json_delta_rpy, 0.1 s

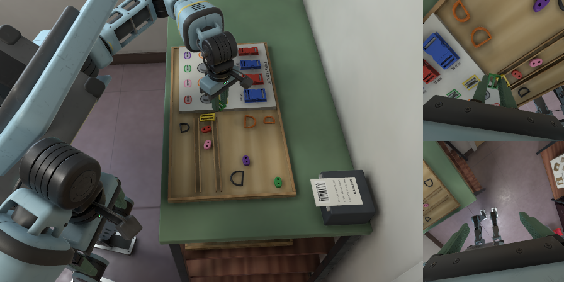R 396 -173 311, 0 0 -100, 0 -100 0, 110. L 453 352 76, 0 -1 -100, -51 -86 0, 24. Base. Camera 641 -337 907, -17 55 -82, 96 27 -2

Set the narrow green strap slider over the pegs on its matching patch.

{"left": {"position": {"x": -5.4, "y": 23.8, "z": -2.0}, "rotation": {"roll": 0.1, "pitch": 0.1, "yaw": -5.9}, "grip": 0.00}}
